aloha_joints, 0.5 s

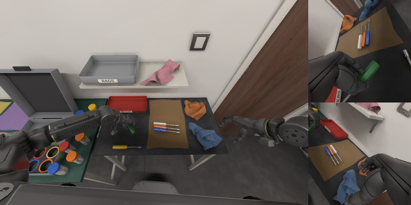R joints 107 104 -125 132 83 -42 9, 356 -303 243, -10 21 -97, 92 39 -1, 64, tips 13 1 104, 18 78 105, 3 78 105, -10 78 102, -24 79 90. L joints 39 54 -70 107 58 -44 -9, 437 170 81, -1 10 -100, -53 84 9, 16, tips 14 -25 104, 18 -54 105, 4 -52 105, -11 -49 102, -23 -50 92. Torso joints 843. Base. Camera 128 4 707, 63 4 -78, 6 -100 0
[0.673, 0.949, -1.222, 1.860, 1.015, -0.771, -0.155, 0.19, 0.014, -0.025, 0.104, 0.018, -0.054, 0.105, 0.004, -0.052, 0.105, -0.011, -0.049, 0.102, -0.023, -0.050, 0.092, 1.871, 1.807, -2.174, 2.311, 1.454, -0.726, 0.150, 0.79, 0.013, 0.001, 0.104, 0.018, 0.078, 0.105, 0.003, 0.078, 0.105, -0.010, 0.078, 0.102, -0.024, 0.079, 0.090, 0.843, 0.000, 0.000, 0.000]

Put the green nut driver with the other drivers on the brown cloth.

[0.591, 0.585, -1.157, 1.843, 0.469, -1.042, 0.461, 0.01, 0.013, -0.041, 0.099, 0.017, -0.045, 0.102, 0.004, -0.046, 0.103, -0.010, -0.048, 0.101, -0.023, -0.050, 0.092, 1.871, 1.807, -2.174, 2.311, 1.455, -0.725, 0.148, 0.80, 0.013, 0.001, 0.104, 0.018, 0.078, 0.105, 0.003, 0.078, 0.105, -0.010, 0.079, 0.102, -0.024, 0.079, 0.090, 0.843, 0.000, 0.000, 0.000]
